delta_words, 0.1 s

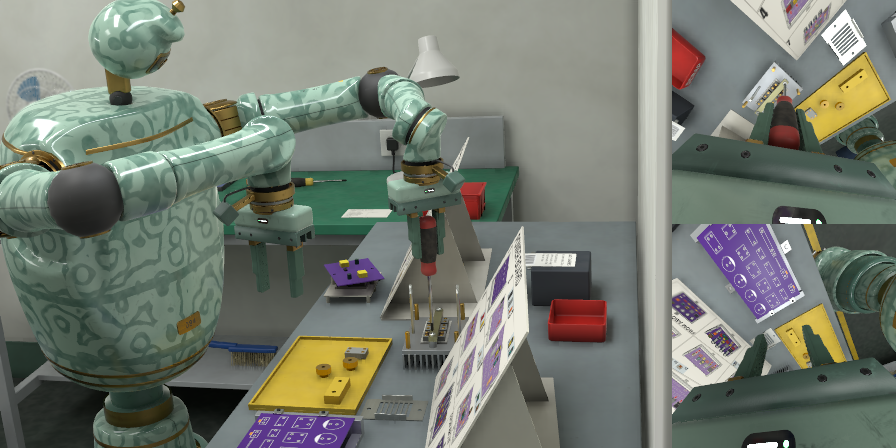R -126 510 1413, -1 100 0, -84 -1 54, 50. L 109 540 1621, 1 100 2, -95 1 -31, 29. Base. Camera 754, -2 29 96, 100 8 0

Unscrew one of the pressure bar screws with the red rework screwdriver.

R right 0 L right 0 cw 30 tipleft 1 close 9 B500500500
